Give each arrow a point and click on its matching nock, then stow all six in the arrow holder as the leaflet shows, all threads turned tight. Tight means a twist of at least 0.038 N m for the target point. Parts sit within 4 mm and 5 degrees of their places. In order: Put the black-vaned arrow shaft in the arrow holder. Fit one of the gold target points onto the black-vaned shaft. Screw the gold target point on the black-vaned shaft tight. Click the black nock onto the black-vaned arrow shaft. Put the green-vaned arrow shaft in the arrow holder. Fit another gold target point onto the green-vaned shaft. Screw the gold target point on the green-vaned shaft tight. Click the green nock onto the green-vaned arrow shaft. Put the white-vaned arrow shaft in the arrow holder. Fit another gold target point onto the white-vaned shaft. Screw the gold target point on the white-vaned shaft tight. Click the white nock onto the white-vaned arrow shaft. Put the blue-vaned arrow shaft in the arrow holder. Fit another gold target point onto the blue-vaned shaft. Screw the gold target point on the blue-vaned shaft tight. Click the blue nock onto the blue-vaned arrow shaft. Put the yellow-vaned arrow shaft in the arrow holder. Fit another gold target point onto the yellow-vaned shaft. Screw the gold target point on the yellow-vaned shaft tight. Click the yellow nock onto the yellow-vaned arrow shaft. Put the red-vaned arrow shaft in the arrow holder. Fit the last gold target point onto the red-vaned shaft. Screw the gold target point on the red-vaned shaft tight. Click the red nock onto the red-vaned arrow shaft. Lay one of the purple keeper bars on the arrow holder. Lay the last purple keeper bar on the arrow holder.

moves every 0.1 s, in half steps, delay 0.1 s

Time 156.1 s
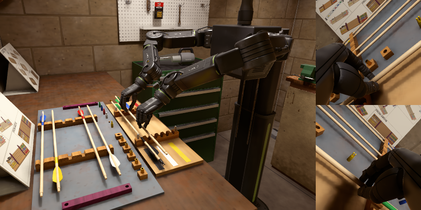C522 R468597481484598492411483458005t513530605i520547606m506547605r492534552l482533547e497531567 L487597441484598493589517542000t512470605i513453606m506464560r492465553l482467548e572523416

hold
hold
hold
R500500500 L500500500
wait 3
R503510504 L504510501
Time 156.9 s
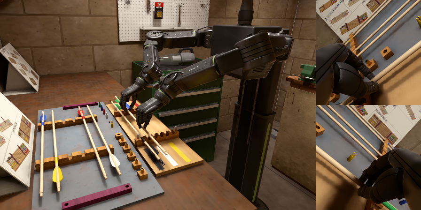C522 R468597481484598492411483458005t513530605i520547606m506547605r492534552l482533547e497531567 L487597441484598493589517542000t512470605i513453606m506464560r492465553l482467548e572524416

R505522503 L507520503
R505530503 L507528503e489512508
R503528504e501510494 L505526503e487512507
R503518504e501506494 L502516502e489508506
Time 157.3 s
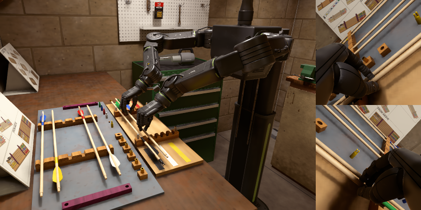C522 R468600481484598493411483457005t513530605i520547606m506547605r492534552l482533547e498533566 L488601441484598493589517542000t513470605i513453606m506464560r492465553l482467548e571525416

Le496506503
R502502502500498500500 L502502502
hold
hold
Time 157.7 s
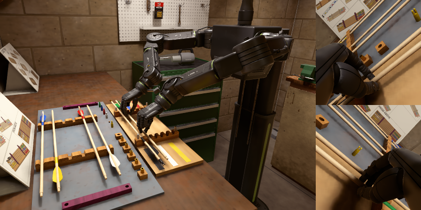C522 R468602482484598492411483457005t513530605i520547606m506547605r492534552l482533547e498534566 L488602441484598493589517542000t513470605i513453606m506464560r492465553l482467548e571526417

hold
Rt500502499i500499500m500499500 Lt500498499i500501499
Rt499500500i500499500m500499500 Lt500499500i500499500
Rt500499500i500501500m500501500 Lt500501500
Rt500498500i500502500m500502500 Lt500502500i500498500
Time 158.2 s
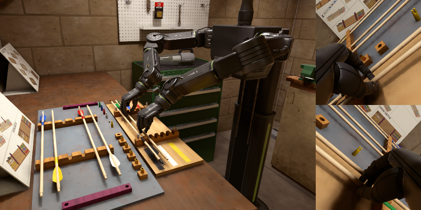C522 R468602482485599492411483457005t513529605i520548606m506548605r492534552l482533547e498534566 L488602441484598493589517542000t513470605i513452606m506464560r492465553l482467548e571526417

Rt500498500i500503500m500503500 Lt500503500i500498500
Rt500497500i500503500m500503500 Lt500503500i499497500
Rt500498500i500503500r500500501l500500501 Li499497500m500500501r500500501l500500501
Rm500502500 Lm500500502
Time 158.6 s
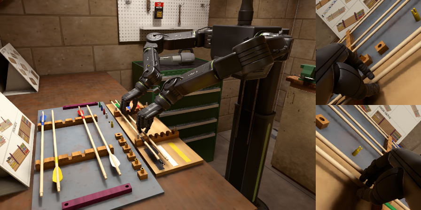C522 R468602482485599492411483457010t513527605i520550606m506550605r492534552l482533547e498534566 L488602441484598493589517542004t512473605i513450606m506464560r492465553l482467548e571526417

Rm500502500 Li500499500r500500502
Lt500499500l500500501
R502494502 L502488502500498500500
R502486502m500502501 L502470500r500501501
R502480502 L504450489502496502500t500504500i500496500m500500501l501500501
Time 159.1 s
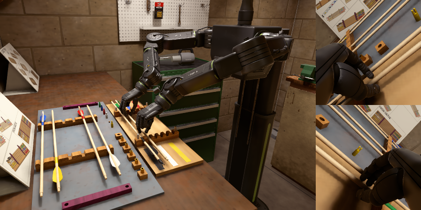C522 R468602482485599492411483457013t513526605i520552606m506551605r492534553l482533548e498534566 L488602441484598493589517543005t512473605i513448606m506464562r492465554l482467549e571526417

R502476502m499500500r500500501l500500501 L509438472509492506500
R502474500t500506500i500494500m500495500r500499503l500500502 L515440452516486511500
R502474500502500498500 L520450435521482514500e560484462
R502476500503500493500t500506500i500493500m500495500 L522466423526478518500
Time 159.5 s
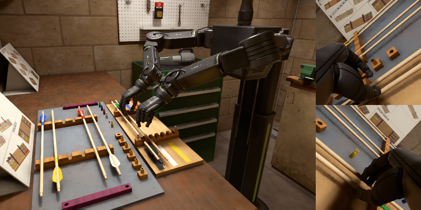C522 R468599482485598492412483457012t513527605i520551606m505552605r492534554l482533549e497532567 L489593437482598496586518547010t512477605i513445606m506464563r492466555l483467550e576522413

R500478500504500491500t500506500i500493500m500494500 L524480414528476519500
R498480502506502489500t500506500m500494500 L524490412530474521500
R498480502508500486500t500503499i499496499m500498499 L524496412530476521500
R500482502509500484500t500506498i499497499m500497499r500500499l500500499 L524500414528476521500
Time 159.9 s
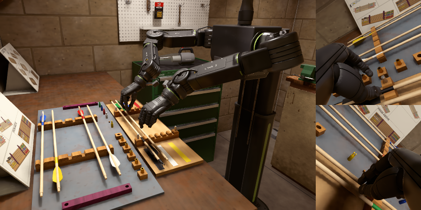C522 R468595482489599494411488457000t513534605i521543606m505544606r492533556l482533550e497530567 L492589424471595508577518561011t512477605i513444606m506464563r492466555l483467550e588523407

R500480500509500482500t500504498i499499499 L525500416528476521500e555522479
R500484500507500484500t501506498i499498499m500497499r500500498 L525502418528474521500e550518484
R500488502t501505499l501500499 L524500420528476519500
Rt501506499r500501498l501500499 L524502420528476519500
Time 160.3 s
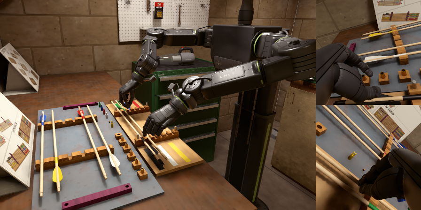C522 R468592482498600499410498456000t512535605i519541605m506543605r492533555l482533549e497527565 L495589410458589519566515574011t512477605i513444606m506464563r492466555l483467550e598527403

L523500418528476521500
Rt501504499i500501500m500499500 L525504416528474521500
Rr500500501 L525510416528474521500
R502500502l500500501 L523524418526478518500
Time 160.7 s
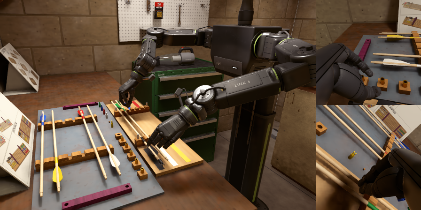C522 R468592482500600500410500456000t512535605i519540605m506543605r492534553l482533548e497527565 L498589396445579527553508584011t512477605i513444606m506464563r492466555l483467550e606531401

Ri501501500 L522540423523480516500
Rr500500501 L517542440516486511500
L512528465
hold
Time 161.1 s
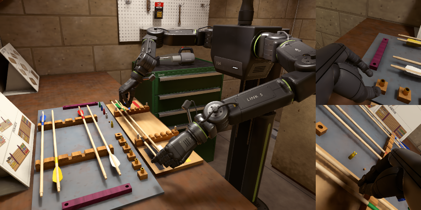C522 R468592482500600500410500456000t512535605i520540605m506543606r492534554l482533549e497527565 L501594383435570530542500591011t512477605i513444606m506464563r492466555l483467550e609536401

L502500500
hold
hold
hold
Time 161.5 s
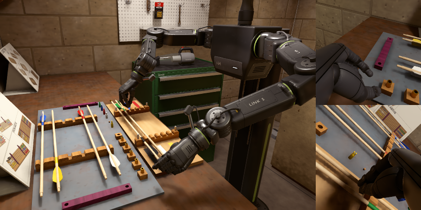C522 R468592482500600500410500456000t512535605i520540605m506543606r492534555l482533549e497527565 L502596381434568530541499591011t512477605i513444606m506464563r492466555l483467550e609537401

hold
hold
L501496506
hold
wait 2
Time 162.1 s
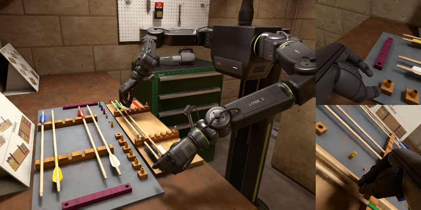C522 R468592482500600500410500456000t512535605i520541605m506543606r492534555l482533549e497527565 L502596381434569530541500591011t512477605i513444606m506464563r492466555l483467550e609537401

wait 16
L498500502
L483512505
L465524509500500502500
L456532512
L456532512e446524516
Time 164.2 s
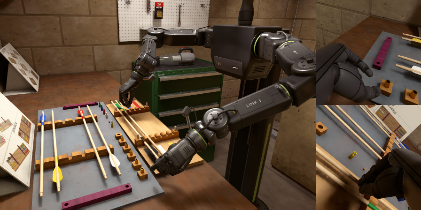C522 R468592482500600500410500456000t512535605i520541605m506543606r492534555l482533549e497527565 L499598382434568531541500591011t512477605i513444606m506464563r492466555l483467550e606538402

L464528513
L472524513
L484514511
hold
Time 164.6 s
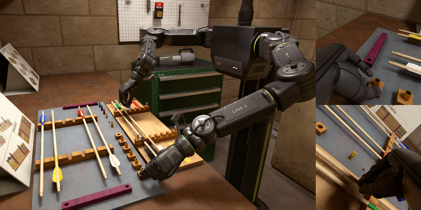C522 R468592482500600500410500456000t512535605i520541605m506543606r492534555l482533549e497527565 L493603383433568531541499591011t512477605i513444606m506464563r492466555l483467550e599542404

hold
hold
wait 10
Lt500494500i500504500
Lt500492500i500506500
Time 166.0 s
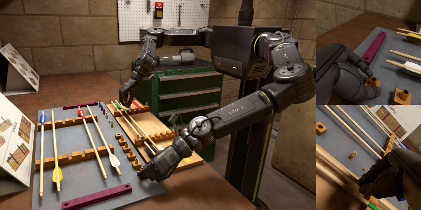C522 R468592482500600500410500456000t512535605i520541605m506543606r492534555l482533549e497527565 L491604384433568530541500591011t512477605i513444606m506464563r492466555l483467550e598543404

Lt500494500i500506500
Lt500498499i500506500
Lt501492497i501506498m500500499l500500499
Lt500491498m500500498r500500498l500500498
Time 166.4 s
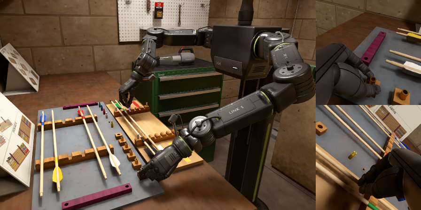C522 R468592482500600500410500456000t512535605i520541605m506543606r492534555l482533549e497527565 L491604384433568530541500591006t513474606i513448606m506464563r492466555l483467550e598543404

Lt500491498m500500497
Lr500500497l500500498
Lm500500497
Ll500499498
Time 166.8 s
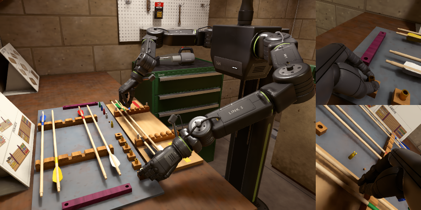C522 R468592482500600500410500456000t512535605i520541605m506543606r492534555l482533549e497527565 L491604384433568531541500591000t514469604i513449606m506463560r492466554l482467548e598543404

Lr500499499
L504488501
L504476501
R501506504 L504460501498500498500
R501514504e499504494 L507452505495500497500
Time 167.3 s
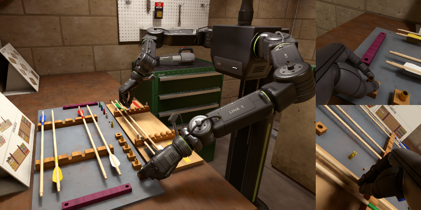C522 R468592482500600500410500456000t512535605i520541605m506543606r492534555l482533549e497527565 L492603384433568530541500591000t513469604i513450605m506463558r492466551l482466546e598542404

R501522504 L514448508490504492500
R500522502 L521448512485506487500
R500522502 L525454512483508483500
R500518502 L523464512481508483500
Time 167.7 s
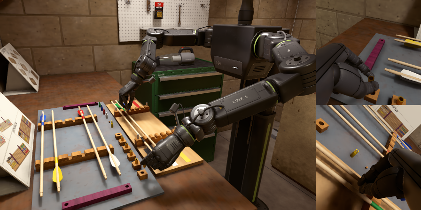C522 R468595482500600500410501456000t512535605i520541605m506543606r492534555l482533549e497528564 L493595384436572528542502591000t513469604i513450605m506463558r492466551l482466546e600536402

L520474510478508482500
R503506504 L518480511476510480500e498464498
L518482511471510477500
L518484511469512475500
